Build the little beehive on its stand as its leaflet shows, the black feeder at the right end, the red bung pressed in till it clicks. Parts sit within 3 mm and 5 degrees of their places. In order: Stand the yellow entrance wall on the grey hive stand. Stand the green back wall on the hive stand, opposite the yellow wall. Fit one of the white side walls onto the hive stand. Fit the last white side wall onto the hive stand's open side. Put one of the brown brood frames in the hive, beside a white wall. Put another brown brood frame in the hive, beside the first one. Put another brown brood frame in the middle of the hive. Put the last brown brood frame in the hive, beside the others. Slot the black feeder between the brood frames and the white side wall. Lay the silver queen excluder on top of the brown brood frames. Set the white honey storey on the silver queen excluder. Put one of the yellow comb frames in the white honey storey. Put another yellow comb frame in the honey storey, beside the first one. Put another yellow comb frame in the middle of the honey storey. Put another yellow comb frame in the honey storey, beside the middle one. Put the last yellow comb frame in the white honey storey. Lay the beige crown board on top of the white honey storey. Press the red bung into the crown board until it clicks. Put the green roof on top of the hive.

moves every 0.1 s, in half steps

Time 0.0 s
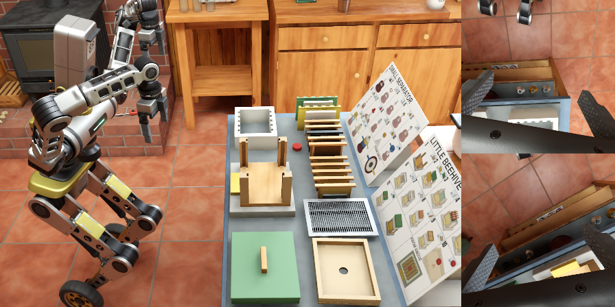C538 R436705542500600500530500595110e375663506 L426686628500600500529500596110e395666683

hold
R500498500 L500498500
R500490500e500490500 L500490500e500490500
R500480500e500478500 L500480500e500478500
R500470500e500468500 L500470500e500468500
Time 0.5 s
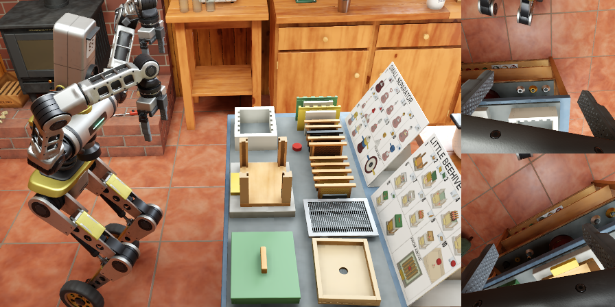C538 R436703542500600500530500595110e375661506 L426685628500600500529500596110e395663683

R500462500e500462500 L500462500e500462500
R500452500e501458503 L500452500e501456498
R499448502e501456503 L500448500e500454496
R500450500e501458503 L500452500e499456497
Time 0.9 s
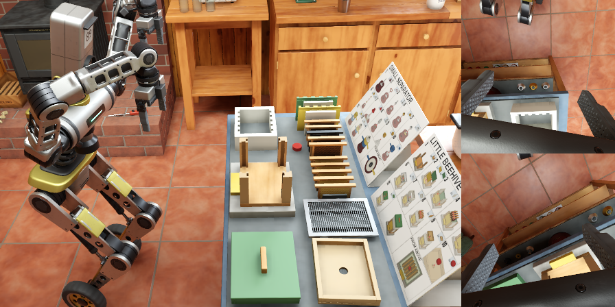C538 R436693542500600500530500595110e375652506 L426674628500600500530500596110e395654683

R500456500e500458500 L500456500e500458500
R500460500e500458500 L500458500e500458500
R500460500e500458500 L500458500e500458500
R500460500e500458500 L500462500e499460502
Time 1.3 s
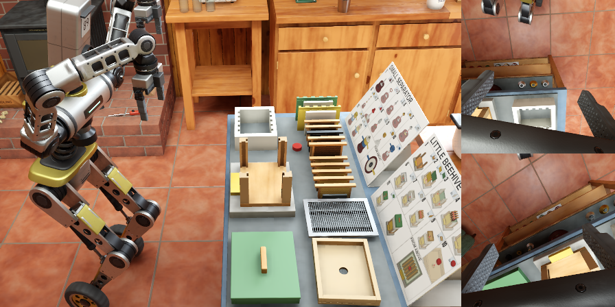C538 R436683542500600500530500595110e375643506 L426665628500600500530500596110e395645682

R500458500e500458500 L500460500e500458500
R500458500e500458500 L500456500e500458500
R500460500e500458500 L500458500e500458500
R500458500e500458500 L500460500e500458500
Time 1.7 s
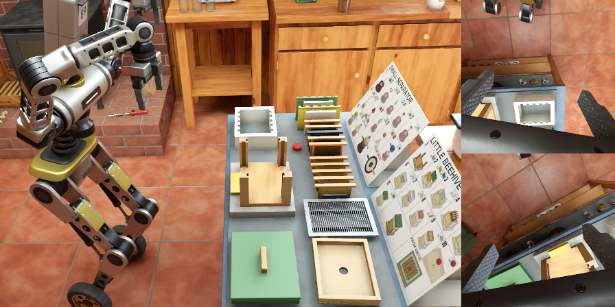C538 R436674542500600500530500595110e375634506 L426656628500600500530500596110e395636682

R500456500e500458500 L500458500e500458500
R500460500e500458500 L500458500e502458501
R500462500e501458498 L500460500e502458501
R500456500e500458500 L500458500e500458500
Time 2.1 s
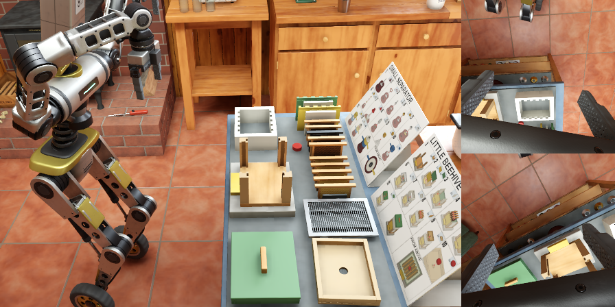C538 R436665542500600500530500595110e375625506 L426647628500600500530500596110e395627683

R500456500e500458500 L500458500e500458500
R500458500e500458500 L500458500e500458500
R500458500e500458500 L500458500e500458500
R500460500e500458500 L500458500e500458500
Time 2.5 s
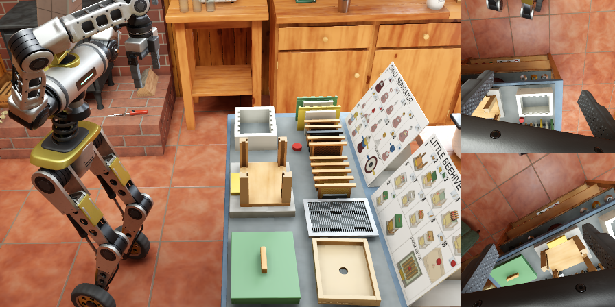C538 R436656542500600500530500595110e375616506 L426637628500600500530500596110e395618683

R500460500e500458500 L500458500e500458500
R500462500e501458498 L500462500e499460502
R500470500e500460496 L500472500e500462506
R500482500e499472497 L500482500e500474504
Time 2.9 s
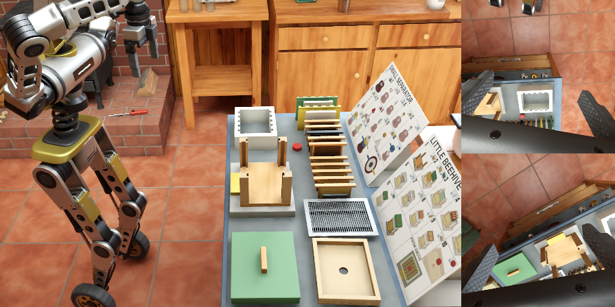C538 R436649542500600500530500595110e375607506 L426630628500600500530500596110e395609683

R500492500e500488500 L500492500e501488503
hold
hold
L500498500
R500498500
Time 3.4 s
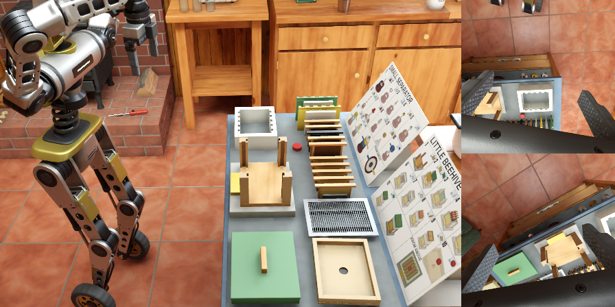C538 R436647542500600500530500595110e375605506 L426629628500600500529500596110e395608683

hold
B505500497
B515500492
B528500486
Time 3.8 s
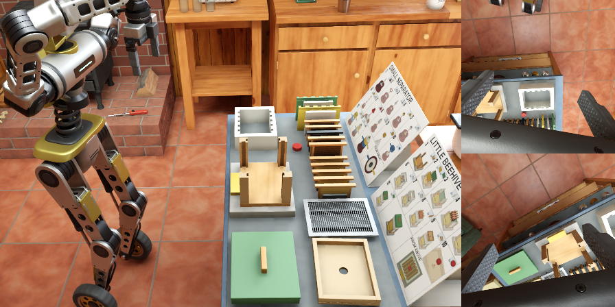C538 R438647540500600500531500595110e376605505 L430628626500600500531500595110e398608682

B540499480
B550499475
L503500497 B558498471
R501500498 B563498468
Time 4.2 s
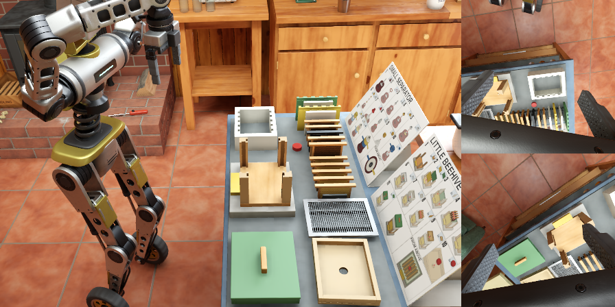C538 R453647527500600500537500593110e389605496 L450628614500600500537500593110e424608672

B565498467
B564498467
B560498469
B554499472
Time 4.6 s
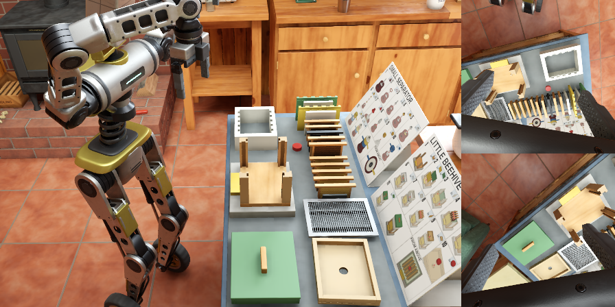C538 R473647508500600500546500589110e406605483 L478629594500600500546500589110e457608654

B546499476
B536499481
B524500488
B512500494
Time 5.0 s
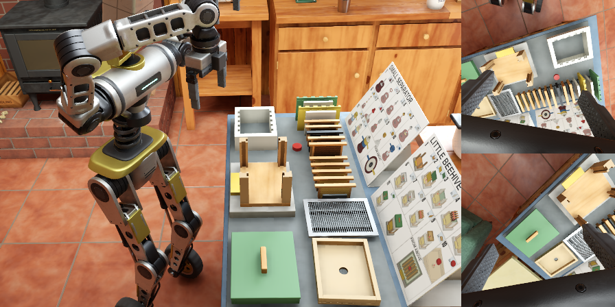C538 R484647494500600501552499586110e415605475 L495629580500600500551500586110e476608643

hold
hold
hold
hold
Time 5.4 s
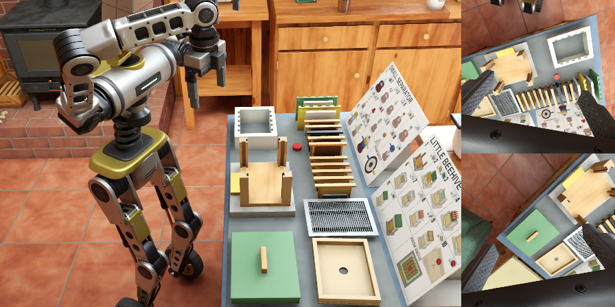C538 R483647495500600500552500586110e415605475 L494628581500600500551500586110e477608642

L502500501
hold
R500500500
hold
hold
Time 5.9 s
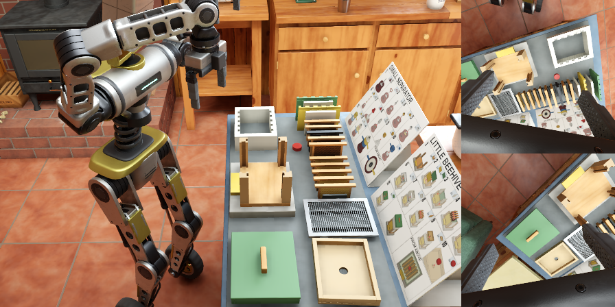C538 R483647495500600500552500586110e415605475 L494628581500600500551500586110e477608642

hold
hold
L505498504498496499500
L512498509496488499500
L518496514494480500500
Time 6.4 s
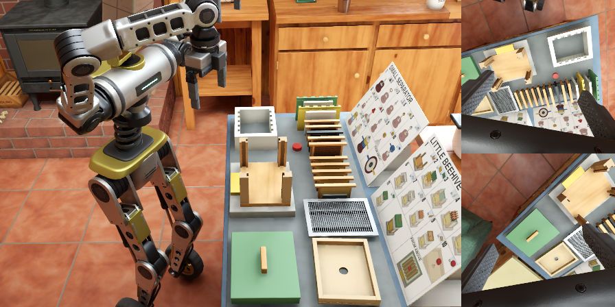C538 R483647495500600500552500586110e415605475 L496628582501600498546501589110e477608643

L522496520492474499500
L528496526490468498500e488512523
L536496534487462499500e486514529
L540494540485456500500e489518532
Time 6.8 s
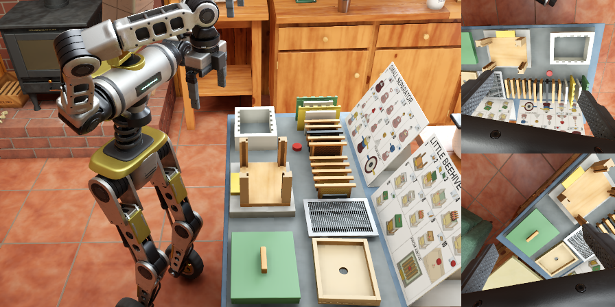C538 R483647495500600501552500586110e415606475 L502627588502599490522509597110e475611648

L546496546482450501500e490524535
L551502555480444503500e489530539
L555506561479438504500e490534541
L557510568477436508500e493538540
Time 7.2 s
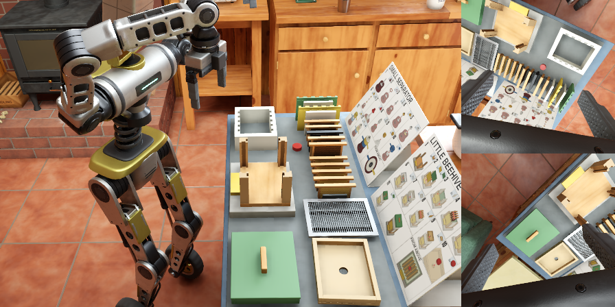C538 R483647495500600501552500586110e415605474 L514628600507597476479525595110e473617656

L559518573478434511500e493542540
L561528578477430514500e495546539
L562538581475428518500e497552540
L562550581476428523500e500556537
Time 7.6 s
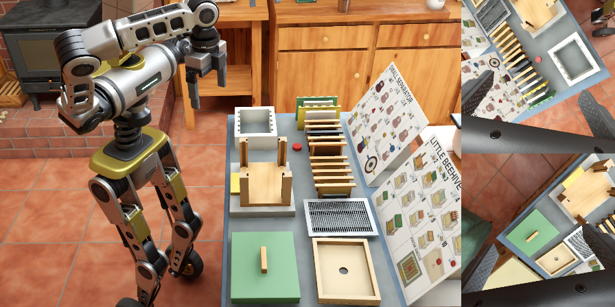C538 R483647495500600501552500586110e415605474 L527634618511592463432534565110e472627665

L562560577477428525500
L562572572477428530500
L560584565478430532500
L559594556481432536500e517564517
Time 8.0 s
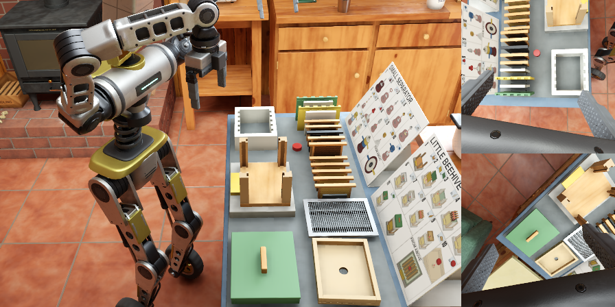C538 R483647495500600501552500586110e415605474 L540651632512588453403521515110e474641671

L558600545484434539500e526564510
L555606531486438540500e530562506
L551610518491440539500e530560501
L547610506494444541500e537554493
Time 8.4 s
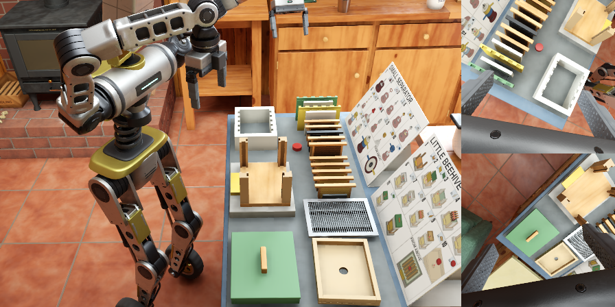C538 R483647495500600500552500586110e415605474 L552674638508586450406491469110e480654673

L545608494499448540500e539552488
L543606485503452540500e542544480
L539598479509454538500e544536477
L534592475513456533500e543530474
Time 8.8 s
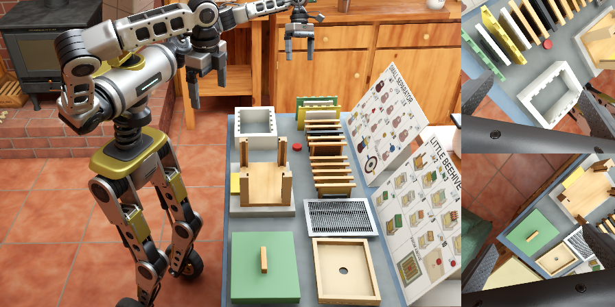C538 R483647495500600500552500586110e415606475 L561696635500589454429467438110e490664668

L533580470515458527500e541528473
Re501498498 L532572470517462526500e541518469
L531562471519464523500e541508469
L533554472523464518500e541504467
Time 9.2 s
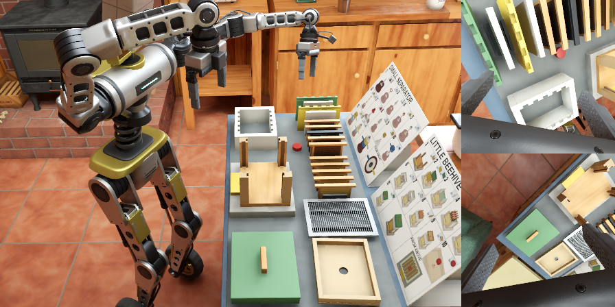C538 R483647495500600500552500586110e415605474 L567711628495593465456466417110e499668662

L529546475524468514500e537500467
L527536481524470510500e532496470
L526526484524472505500e528494473
L524518488523476503500e524492473
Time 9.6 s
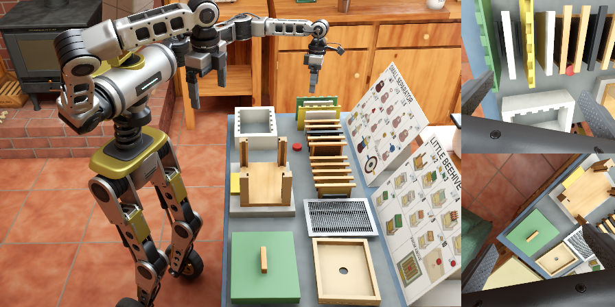C538 R483647495500600500552500586110e415605474 L573718624495598481478480405110e506668655

Re500500500 L525512493520478499500e521488474
L521508496518480499500e516488476
L520504497516482498500e515492478
L519500497514484497500e512490481
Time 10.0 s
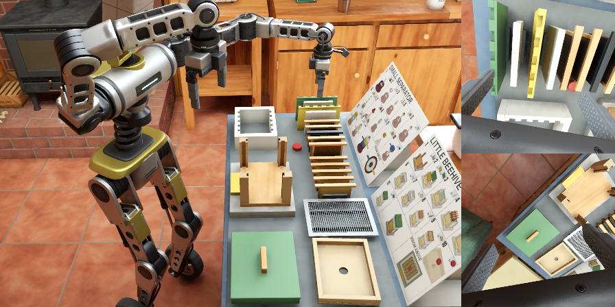C538 R483647495500600500552500586110e415606474 L578719623497600493492493401110e510665649

L515498500512488496500e510488485
L511498500510490496500
L508498501508494497500
L504500500504496500500
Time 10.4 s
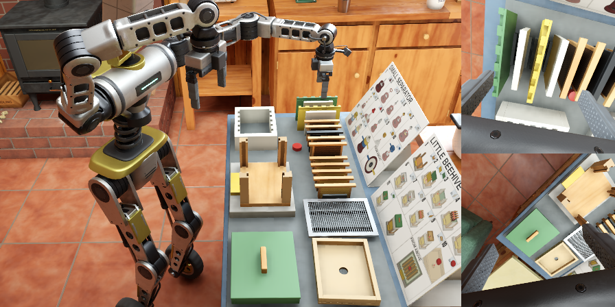C538 R483647495500600500552500586110e415605474 L580719623500600499498499400110e512664647

L502500501
L500500500500500500500
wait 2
L499502502500500500486
L499504502500500500460
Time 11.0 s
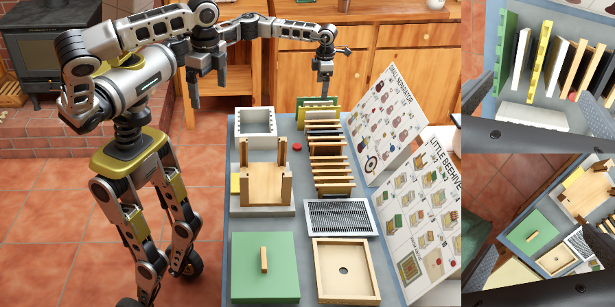C538 R483647495500600500552500586110e415605474 L580719623500600500499500400110e512664647

L500506500500500500460
L500508500500500500460
L500512500500500500468
L500520500500502500486
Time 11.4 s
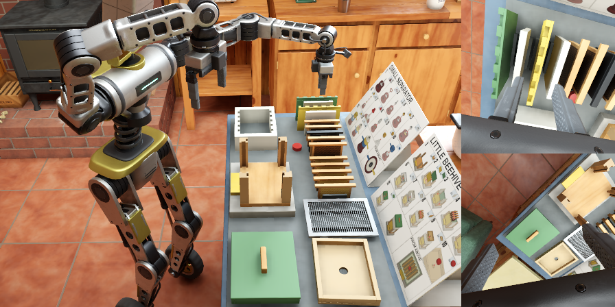C538 R483647495500600500552500586110e415605474 L580721623500600500499500400027e512664647

L500540500
L500556500
L500556500
L500542500
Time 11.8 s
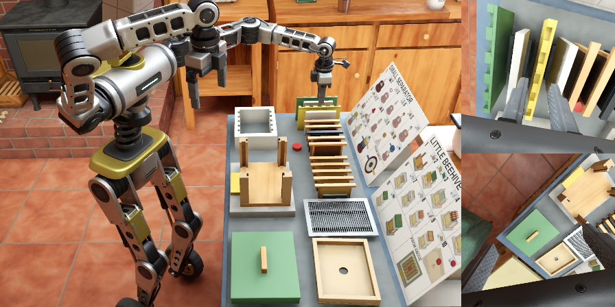C538 R483647495500600500552500586110e415605474 L580732623500600500498500400027e512667646

L500522500
hold
L500500500
hold
L500502500
L500516500
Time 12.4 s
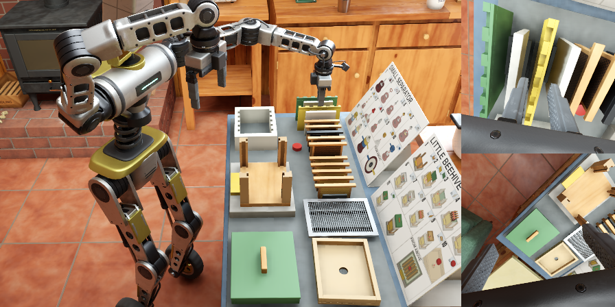C538 R483647495500600500552500586110e415605474 L580734623500600500498500400027e512668646

L497530501499498497500
L497538501
L499538502
L501530498
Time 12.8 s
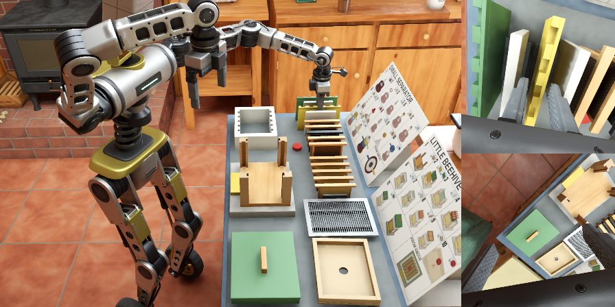C538 R483647495500600500552500586110e415605474 L580741624501600500499500400027e512671646

L501520498
L500510500
hold
L500500500
